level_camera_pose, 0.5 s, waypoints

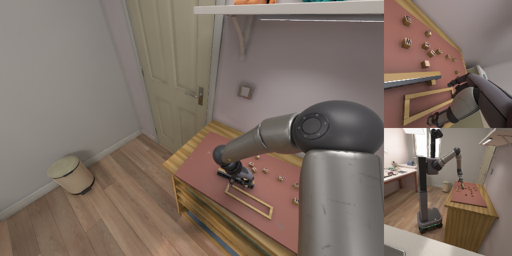R 204 542 279, 2 98 -18, 100 0 6, 48, tips 13 -2 105, 13 81 105, 6 37 62, -9 34 56. Base. Head 0 40. Camera 1488, 0 64 76, 100 0 0
R551635320502598482600500506048t500500500i500500500m500500500r500500500 B500500500 E500500

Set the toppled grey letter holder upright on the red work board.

R547638326535591477556500583047i500499500
